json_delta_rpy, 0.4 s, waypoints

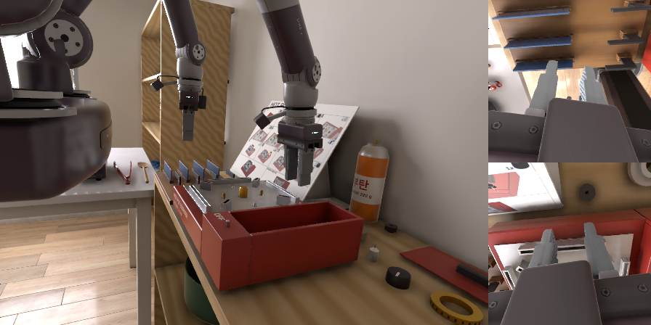R 530 13 101, 10 1 -99, 8 -100 -1, 35. L 349 301 151, -1 0 -100, -26 -97 0, 30. Base. Camera 158 -492 262, 41 88 -22, 91 -41 7

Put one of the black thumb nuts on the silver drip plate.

{"right": {"position": {"x": 32.5, "y": -30.0, "z": -46.0}, "rotation": {"roll": 0.2, "pitch": -2.0, "yaw": 1.6}}, "left": {"position": {"x": 0.1, "y": -0.1, "z": 0.1}, "rotation": {"roll": 0.0, "pitch": 0.0, "yaw": 0.3}}, "base": {"forward": 0.5, "left": 0.2, "turn_left": 0.0}}
